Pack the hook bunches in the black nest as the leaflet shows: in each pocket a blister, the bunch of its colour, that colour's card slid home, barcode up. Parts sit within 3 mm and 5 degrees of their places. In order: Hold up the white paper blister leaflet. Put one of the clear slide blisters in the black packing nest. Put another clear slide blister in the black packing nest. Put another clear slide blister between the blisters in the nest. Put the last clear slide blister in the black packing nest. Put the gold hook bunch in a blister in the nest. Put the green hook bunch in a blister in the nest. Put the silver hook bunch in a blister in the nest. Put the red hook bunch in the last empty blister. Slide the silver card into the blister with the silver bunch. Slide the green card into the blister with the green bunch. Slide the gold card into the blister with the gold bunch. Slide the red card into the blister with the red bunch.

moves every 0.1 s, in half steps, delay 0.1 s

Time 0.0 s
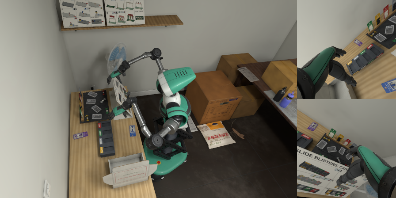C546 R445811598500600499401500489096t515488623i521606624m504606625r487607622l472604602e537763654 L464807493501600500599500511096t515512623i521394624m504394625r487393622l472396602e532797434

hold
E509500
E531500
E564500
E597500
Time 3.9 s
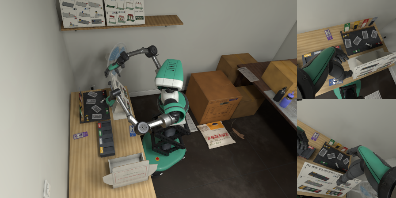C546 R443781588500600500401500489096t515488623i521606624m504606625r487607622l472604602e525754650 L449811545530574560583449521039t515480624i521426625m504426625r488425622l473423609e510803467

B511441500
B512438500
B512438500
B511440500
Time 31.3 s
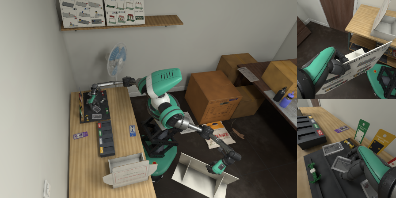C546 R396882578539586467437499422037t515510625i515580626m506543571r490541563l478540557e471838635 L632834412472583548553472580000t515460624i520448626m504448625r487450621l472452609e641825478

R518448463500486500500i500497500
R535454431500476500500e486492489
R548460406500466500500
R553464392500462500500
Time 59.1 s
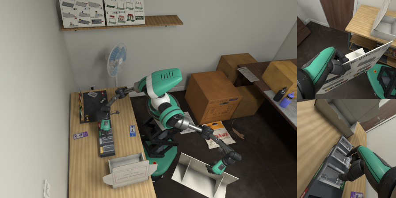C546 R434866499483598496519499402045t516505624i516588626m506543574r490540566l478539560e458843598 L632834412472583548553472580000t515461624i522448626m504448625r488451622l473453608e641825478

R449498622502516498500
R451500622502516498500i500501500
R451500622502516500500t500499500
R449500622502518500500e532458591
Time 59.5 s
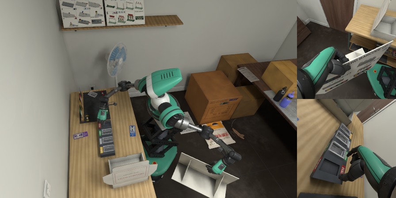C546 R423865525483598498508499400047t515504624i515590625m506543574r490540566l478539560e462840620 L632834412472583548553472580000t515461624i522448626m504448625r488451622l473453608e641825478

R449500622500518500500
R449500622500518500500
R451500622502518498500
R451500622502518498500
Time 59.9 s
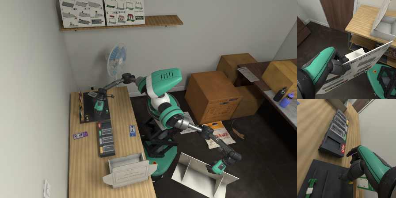C546 R412865552482598500494499400047t515504624i515590626m506543574r490540566l478539560e470830638 L632833412472583548553472580000t515461624i522448626m504448625r488451622l473453608e641825478

R449500622502518500500
R449500622500518500500
R451500622500518500500
R451502622502518500500
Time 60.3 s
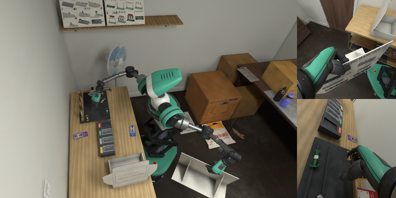C546 R400865578483599503480499402047t515504624i515589626m506543574r490540566l478539560e477817649 L632834412472583548553472580000t515461624i522448626m504448625r488451622l473453608e641825478

R451500622502518500500
R451500620502516500500
R451500620502516500500
R451504618500514500500
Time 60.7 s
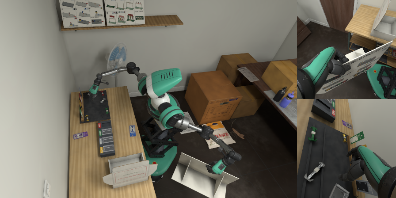C546 R389865605483598505468500405047t515504624i515589626m506543574r490540566l478539560e480807652 L632834412472583548553472580000t515461624i522448626m504448625r488451622l473453608e641825478

R456508606500512500500
R464514589502510498500
R475522561502508498500
R484526537502504500500
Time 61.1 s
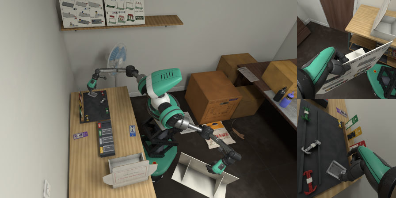C546 R381867625484599506460499408047t515504624i515589626m506543574r490540566l478539560e478815650 L632833412472583548553472580000t515461624i522448626m504448625r488451622l473453608e641825478

R491518518
hold
hold
hold
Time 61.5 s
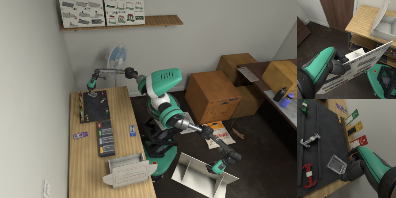C546 R379870630484598507459500409047t515504624i515589626m506543574r490540566l478539560e476819648 L632833412472583548553472580000t515461624i522448626m504448625r488451622l473453608e641825478

hold
R496514500
R494530498
R496538498e494512492
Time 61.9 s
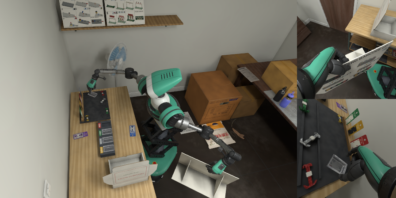C546 R378872630484598507459500409047t515504624i515589626m506543574r490540566l478539560e476820647 L632834412472583548553472580000t515461624i522448626m504448625r488451622l473453608e641825478

R498536500
R500530500
R502526500
R500516500
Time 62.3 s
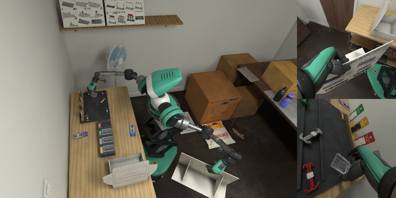C546 R378880629484598507459500409047t515504624i515589626m506543574r490540566l478539560e475823646 L632834412472583548553472580000t515461624i522448626m504448625r488451622l473453608e641825478

R500510500
hold
hold
Rt500503500i500498500
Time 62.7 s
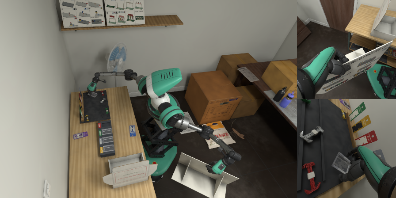C546 R378882629484598507459500409047t515504624i515589626m506543574r490540566l478539560e475824645 L632834412472583548553472580000t515461624i522448626m504448625r488451622l473453608e641825478

Rt500505500i500496500
Rt500505500
Rt500505500i500496500
Rt500504500i500496500
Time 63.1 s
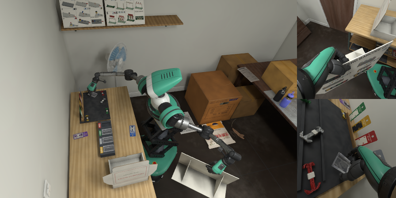C546 R378882629484598507459500409041t515508624i515586626m506543574r490540566l478539560e475824645 L632834412472583548553472580000t515461624i522448626m504448625r488451622l473453608e641825478

Rt500504500i500496500
Rt500504500i500496500 Lt503471486i498522489l499500500
Rt500501500i500499500
Rt500501500i500498500m500500499r500500499l500500499
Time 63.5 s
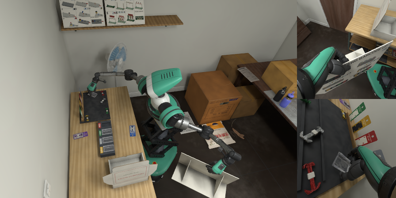C546 R378882629484598507459500409036t515511624i515583626m506543574r490540566l478539560e475824645 L632834412472583548553472580000t515461624i520448626m504448625r488451622l472453608e641825478

Rt500502500i500497500m500500498r500500498l501500498 Li499520490l501499501
Rm500500497
Rr500501498l500500498
Rt501503500 Li498522489
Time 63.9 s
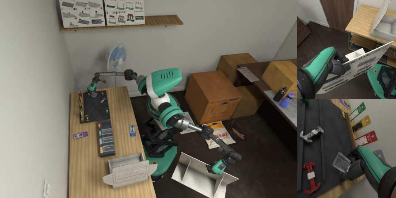C546 R378882629484598507459500409036t515511624i515582626m506543572r490540564l479539558e475824645 L632834412472583548553472580000t515461624i522448626m504448625r488450622l473451609e641825478

R498496500m500500499
R498478496
R501458484498498500500t500503500
R502450454500492500500 Li499521490m501503499r500505497
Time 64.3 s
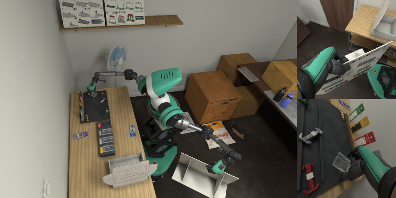C546 R378878628484598507459500409036t515512624i515582626m506543570r490541563l478539557e475823646 L632833412472583548553472580000t515461624i520448626m504448625r488451622l473452609e641825478

R503454422500488500500
R504464396500486500500
R507470382500482498500 Lm500502499
R507472378498480498500
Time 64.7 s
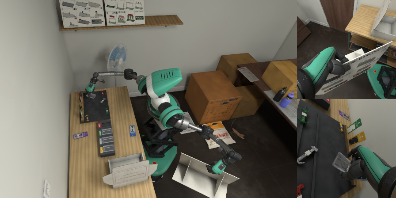C546 R379869610484598506468500405035t515512624i515582626m506543570r490541563l478539557e474822645 L632834412472583548553472580000t515461624i520448626m505448625r487451621l473452609e641825478

R509474376498480500500
R517478377498480500500e473514469
R527478379500478500500
R539480384500478500500
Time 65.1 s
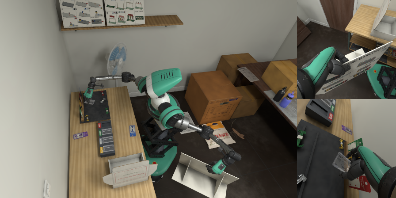C546 R383864583484599503483500401035t515512624i515582626m506543570r490541563l478539557e468826638 L632834412472583548553472580000t515461624i520448626m505448625r487451621l473452609e641825478

R551484386498478500500
R563488393498478500500
R574492399498480500500
R584494407498480500500
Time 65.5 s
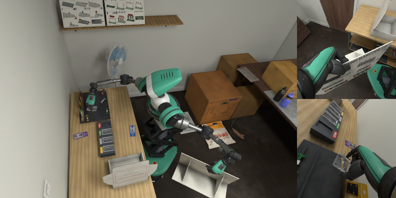C546 R395861558483599500499500400035t515512624i515582626m506543570r490541563l478539557e465829633 L632834412472583548553472580000t515461624i520448626m505448625r487451621l473452609e641825478

R590498414498480500500
R593500418500480500500e496508490
R593502422500482498500
R583506431498484498500
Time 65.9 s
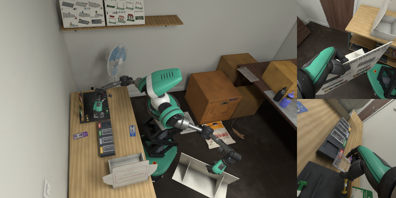C546 R413860542483598498512500401035t515512624i515582626m506543570r490541563l478539557e464832630 L632834412472583548553472580000t515461624i520448626m505448625r487451621l473452609e641825478

R570514443498488498500
R550520460498492500500
R531524475500496500500
R514516489
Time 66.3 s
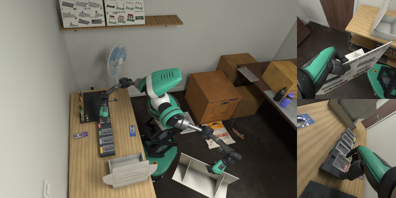C546 R428863529483599496522500402035t515512624i515582626m506543570r490541563l478539557e464835627 L632834412472583548553472580000t515461624i520448626m505448625r487451621l473452609e641825478

hold
hold
hold
hold
R502512502498494500500t499502500i501497500
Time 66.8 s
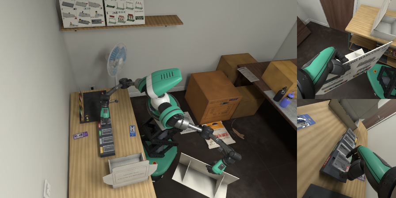C546 R430865528484599496522500402035t515512624i515582626m506543570r490541563l478539557e464836626 L632834412472583548553472580000t515461624i520448626m505448625r487451621l473452609e641825478

R504524504498492500500
R504530504500494500500
R502528502
R500522500
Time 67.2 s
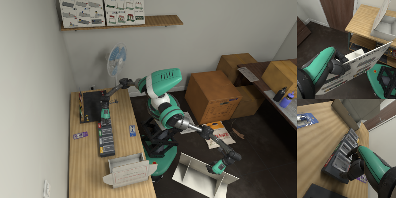C546 R431869528484599495526500403035t514512624i516581626m506543570r490541563l478539557e465837627 L632834412472583548553472580000t515461624i520448626m505448625r487451621l473452609e641825478

R500516500
R498510500
R494504500
R492500498
